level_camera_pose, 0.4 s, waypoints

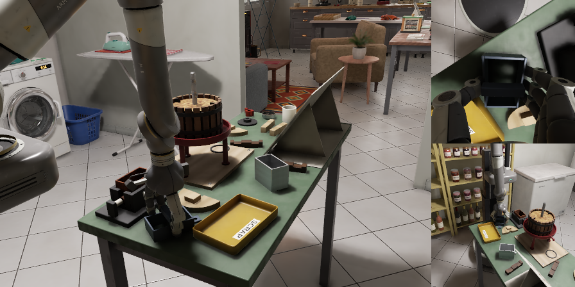R -148 567 860, -1 100 3, -47 -3 88, 69, tips 0 -48 176, 30 45 178, 0 45 178, -30 45 178. Base. Camera 1495, -2 38 93, 100 4 0
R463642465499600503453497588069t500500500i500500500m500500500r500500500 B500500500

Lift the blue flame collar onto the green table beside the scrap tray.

R463642465500600503453497588082t500493500i500507500m500508500r500507500
